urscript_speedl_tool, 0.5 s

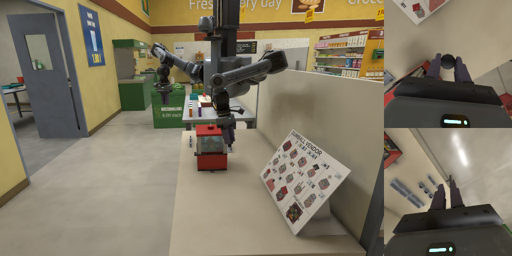R -191 298 1452, 0 100 0, -94 0 34, 16. L 172 395 977, 19 96 -18, -67 -1 -75, 34. Base. Camera 631, -1 32 95, 100 3 0

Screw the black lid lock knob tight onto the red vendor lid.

speedl(in_tool([0.000, 0.000, 0.000, 0.00, 0.00, 0.00]), a=5) # right
rq_move(211) # right
speedl(in_tool([-0.148, -0.104, -0.155, 0.18, 0.00, -0.68]), a=5) # left
rq_move(255) # left
set_base([0.000, 0.000, 0.000])
